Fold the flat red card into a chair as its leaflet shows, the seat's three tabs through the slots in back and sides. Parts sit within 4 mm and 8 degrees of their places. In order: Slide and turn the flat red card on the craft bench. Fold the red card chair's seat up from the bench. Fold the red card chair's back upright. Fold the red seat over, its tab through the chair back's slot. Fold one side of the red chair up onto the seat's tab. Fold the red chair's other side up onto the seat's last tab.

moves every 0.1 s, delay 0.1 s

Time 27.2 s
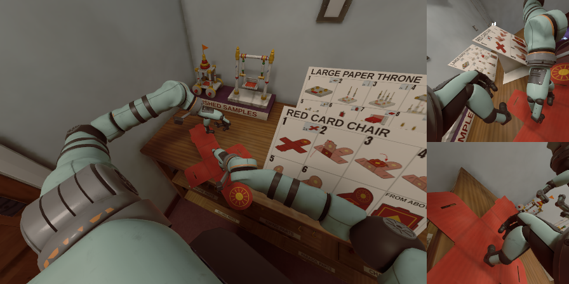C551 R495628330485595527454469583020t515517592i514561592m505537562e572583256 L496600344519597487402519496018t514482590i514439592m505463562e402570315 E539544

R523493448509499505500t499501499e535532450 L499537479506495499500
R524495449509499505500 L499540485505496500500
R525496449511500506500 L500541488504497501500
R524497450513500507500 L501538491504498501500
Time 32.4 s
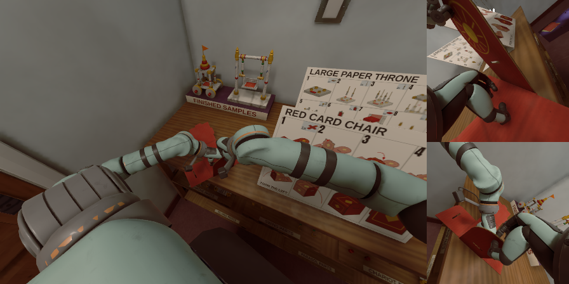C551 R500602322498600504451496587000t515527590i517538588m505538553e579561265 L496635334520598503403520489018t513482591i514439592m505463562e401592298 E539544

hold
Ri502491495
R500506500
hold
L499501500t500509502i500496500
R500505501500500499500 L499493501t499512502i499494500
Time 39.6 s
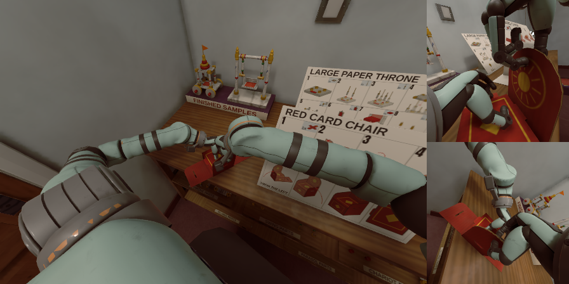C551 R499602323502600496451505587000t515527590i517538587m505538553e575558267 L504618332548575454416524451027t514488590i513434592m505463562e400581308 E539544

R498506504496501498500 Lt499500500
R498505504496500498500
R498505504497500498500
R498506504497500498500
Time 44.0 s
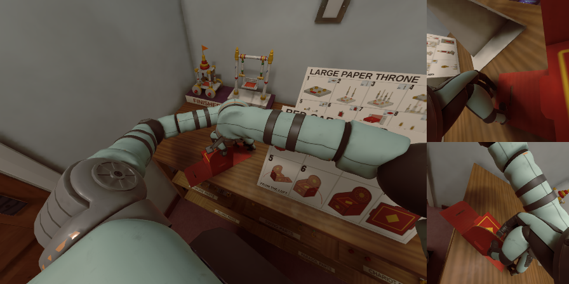C551 R497603327509598482452520585000t515527590i517537587m505538553e563543271 L520635352480598506406479528019t514482590i513436592m505464563e440580333 E539544

L497484497500501500500i501506498
L495479497i501507498
L492476495i501508498
L489476494i501508498
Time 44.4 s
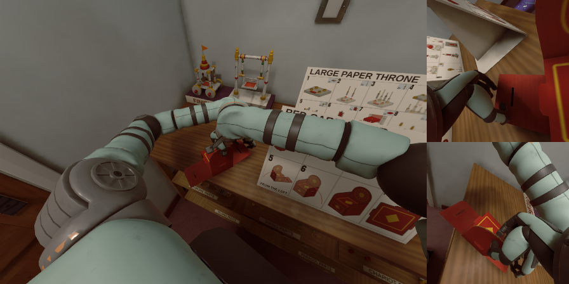C551 R497603327509598482452520585000t515527590i517537587m505538553e563543271 L519627352480598506406479528020t514482590i513435592m505464563e438577334 E539544

L486479492i502509498
L487484493
L496496497i501506499
L505510503
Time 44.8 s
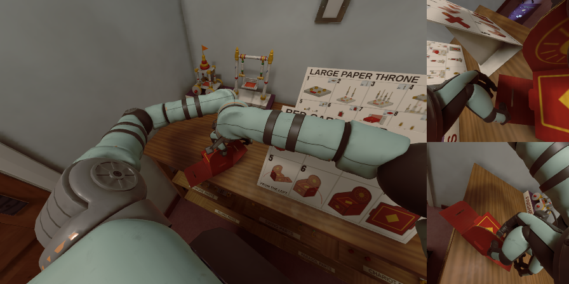C551 R497603327509598483451520585000t515527590i517537587m505538553e563543271 L515619349480598506406479529017t514482591i514441590m505464563e433571336 E539544

L509518505
L510519506
L513511507i500502501
L515502508
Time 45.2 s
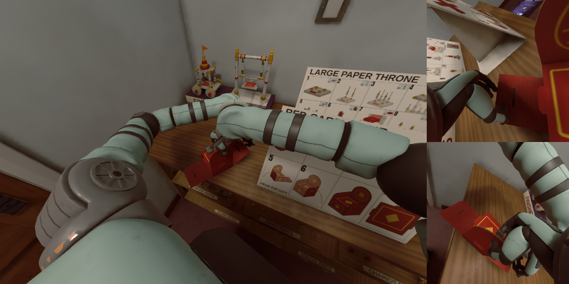C551 R497603327509598482452520585000t515527590i517537587m505538553e563544271 L519626352480598506406479528016t514482590i514443590m505464563e438575336 E539544

L512498505i500498501
Li499497501
Li499496500
hold
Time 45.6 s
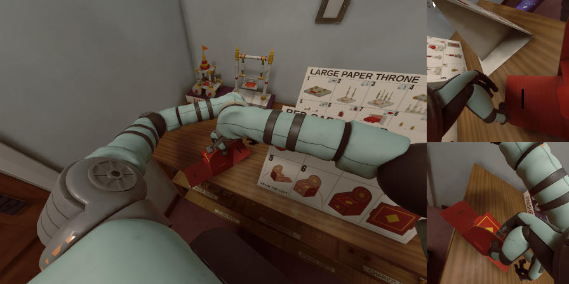C551 R497603327509598482452520585000t515527590i517537587m505538553e563544271 L523626354480598506406479528017t514482590i514441592m505464563e443576336 E539544

L499500500i500499500
L497504503
L495509505500499500500
L495512503
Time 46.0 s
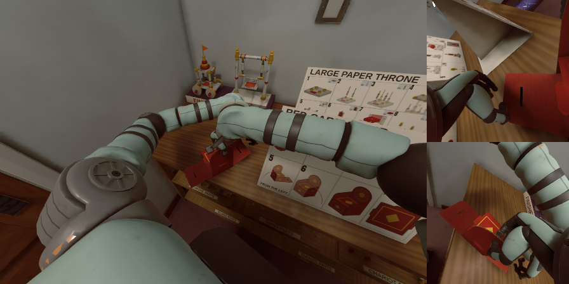C551 R497603327509598482452520585000t515527590i517537587m505538553e563544271 L522627355480598506406479528018t514482590i514439591m505464563e442576336 E539544

L494513500
L491508497
L487500495
L487489495
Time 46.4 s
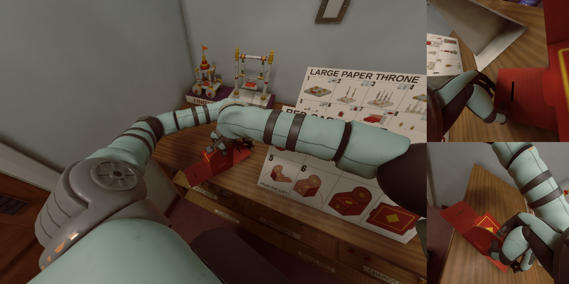C551 R497603327509598482452520585000t515527590i517537587m505538553e563544271 L519632354480598506406479528018t514482590i514439592m505464563e440578334 E539544

L489479496
L486474494
L481472492
L477475489
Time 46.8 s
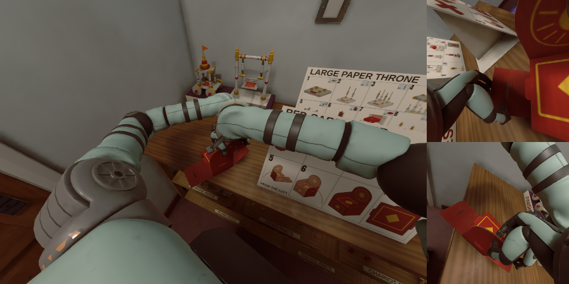C551 R497603327509598482452520585000t515527590i517537587m505538553e563544271 L513623352480598507406479527018t514482590i514439592m505464563e433573335 E539544

L476480487e475486495
L479487488
L483492491
L488495494
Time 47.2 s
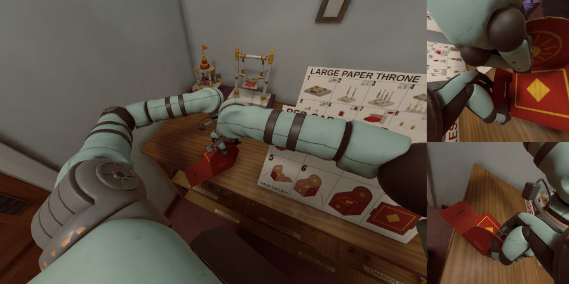C551 R497602327509598482452520585000t515527590i517537587m505538553e563543271 L503616347480598507406479527018t514482590i514439592m505464563e422566333 E539544

L491497495i500501499
L492498495
L493498496
hold
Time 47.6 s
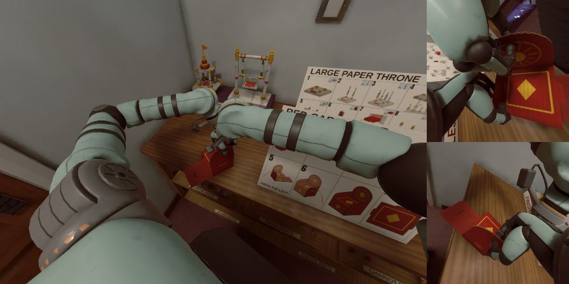C551 R497602327509598482452520585000t515527590i517537587m505538553e563543271 L499615345480598506406479527018t514482590i514439591m505464563e417563331 E539544

L499499499
hold
hold
L500491505496499501500t499506500i499496500
L498483512492498501500i499495500
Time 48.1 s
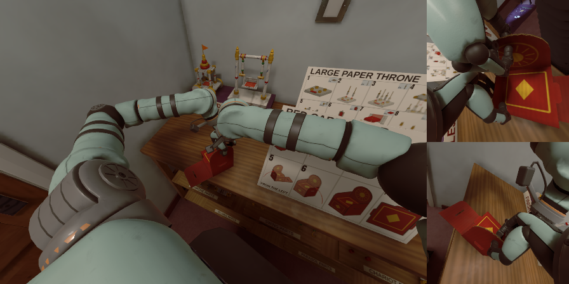C551 R497602327509598482452520585000t515527590i517537587m505538553e563543271 L498614345480598505406479527018t514482591i514438591m505464563e416562330 E539544

L490481515489498498500
L480484513486497494500t500502500
L473493500488497489500
L471501486493497485500
